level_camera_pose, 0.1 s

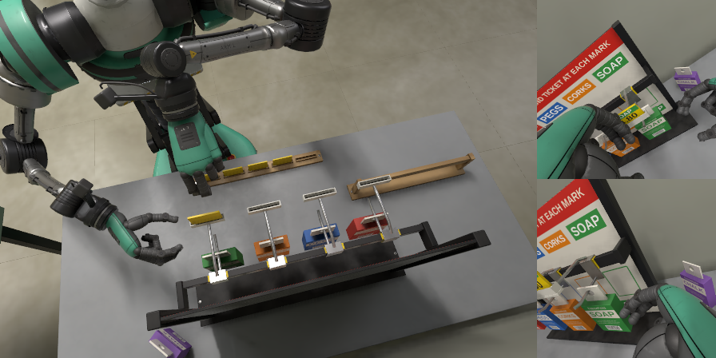R -231 664 147, 87 44 21, 22 3 -97, 51, tips 15 14 124, 24 80 125, 7 79 125, -10 40 66, -22 40 59. L -151 536 231, 1 100 -3, -30 3 95, 36, tips 15 -22 125, 24 -72 126, 6 -72 125, -10 -40 66, -21 -39 60. Base. Camera 1605, -3 92 39, 100 3 0
R442666287587544521522503403051t500500500i500500500m500500500r500500500l500500500 L462634308501600497470503595036t500500500i500500500m500500500r500500500l500500500 B500500500

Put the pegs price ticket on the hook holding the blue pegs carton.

L459646314500600498472502596036i500501500r500500499
